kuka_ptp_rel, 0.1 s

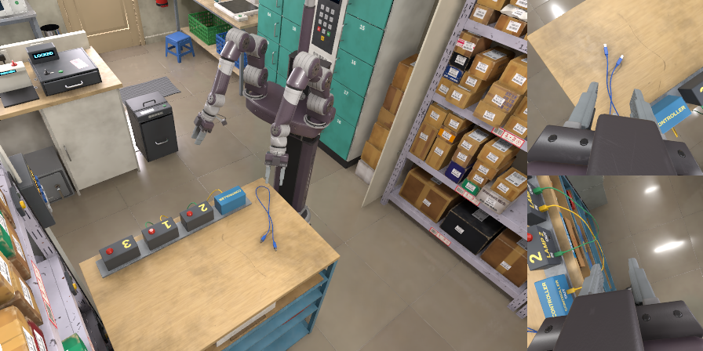R joints -2 4 46 100 -76 15 102, 479 -225 271, 43 -23 -87, -46 -89 1, 40. L joints -3 22 16 119 80 -15 -52, 480 230 272, 43 24 -87, 47 -88 -1, 50. Torso joints 879. Base. Camera 1415 773 1358, -60 -39 -70, -58 81 5

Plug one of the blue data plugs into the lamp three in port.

SET_base({forward 0.7, left 5.5, turn_left -0.83})
